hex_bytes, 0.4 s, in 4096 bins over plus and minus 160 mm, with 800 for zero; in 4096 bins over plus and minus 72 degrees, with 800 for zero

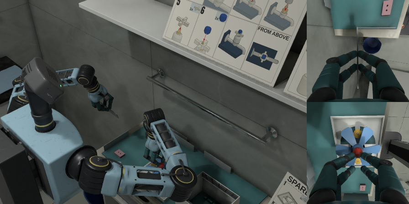R -39 1154 1137, 1 100 0, -71 0 -71, 11, tips 18 -14 131, 19 14 131, -19 14 131, -19 -14 131. L -272 1084 1420, 24 94 22, -69 33 -64, 0, tips 19 6 131, 19 -7 130, -19 -7 131, -19 6 131. Camera 1264, -3 60 80, 100 5 0

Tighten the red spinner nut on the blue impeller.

84D8B47FD8027F92A1E5F8008008008008008008008008008008008007FF800800800800800FFF800800800800800800800800800800800800
